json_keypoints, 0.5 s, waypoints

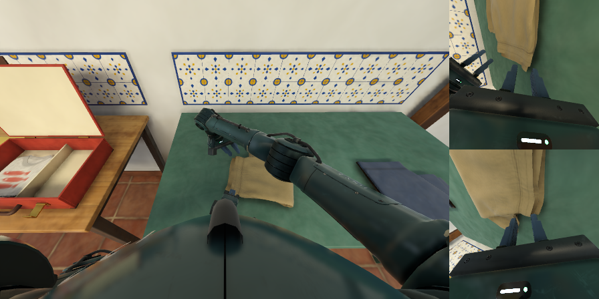R 544 -38 883, 5 -50 -86, 1 86 -50, 28. L 348 -22 861, 77 -19 -60, -55 27 -79, 28. Base. Head 0 48. Camera 108 0 1383, 67 0 -74, 0 -100 0
{"right": {"points": [538.4, 21.8, 987.0, 543.6, -59.2, 895.4, 544.3, -17.6, 871.3]}, "left": {"points": [255.3, 1.0, 933.9, 334.9, -15.5, 842.5, 361.4, -28.2, 880.3]}, "base": [0.0, 0.0, 0.000], "head": [0.002, 0.838]}

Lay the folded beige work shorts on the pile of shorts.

{"right": {"points": [549.6, 4.0, 1016.8, 560.6, -62.5, 914.3, 545.1, -17.4, 896.1]}, "left": {"points": [263.3, 0.8, 968.5, 331.8, -7.5, 867.1, 361.4, -30.2, 901.7]}, "base": [0.0, 0.2, 0.000]}
